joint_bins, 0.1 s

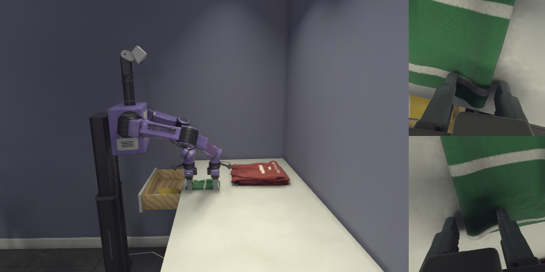R joints 81 19 66 78 -73 -65 -93, 514 -45 824, 1 11 -99, 15 98 12, 49. L joints 72 10 71 96 -83 -93 112, 363 -21 825, 1 12 -99, -15 -98 -12, 48. Torso joints 832. Base. Camera 282 -1547 1456, 11 97 -21, 99 -12 -3

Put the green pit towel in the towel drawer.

126 126 128 125 128 129 126 113 127 128 127 126 127 129 127 114 128 128 128 128
